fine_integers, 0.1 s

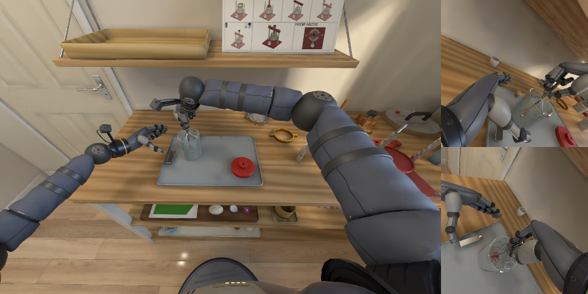R 620 58 171, 0 0 -100, 94 35 0, 0, tips 16 39 124, 24 51 125, 6 53 125, -10 41 62, -21 39 56. L 615 158 125, 1 -94 -34, -100 -1 0, 96, tips 15 22 117, 21 -115 118, 4 -117 120, -13 -117 115, -29 -113 96. Camera 130 -12 551, 68 -10 -72, -15 -99 0
61995,5788,17061,-17967,-25761,24,0,1599,3887,12420,2429,5106,12540,646,5332,12491,-951,4122,6170,-2123,3936,5637,61520,15761,12459,14694,-14564,10245,9600,1502,2188,11721,2099,-11548,11832,395,-11659,11958,-1256,-11679,11545,-2865,-11343,9569

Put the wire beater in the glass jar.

62015,5802,15442,-17971,-25760,13,0,1621,4213,12320,2380,4962,12489,632,5102,12373,-955,4133,6146,-2098,3932,5679,61512,15754,12465,14694,-14564,10246,9600,1502,2275,11797,2094,-11552,11827,395,-11721,11937,-1261,-11657,11544,-2866,-11342,9576
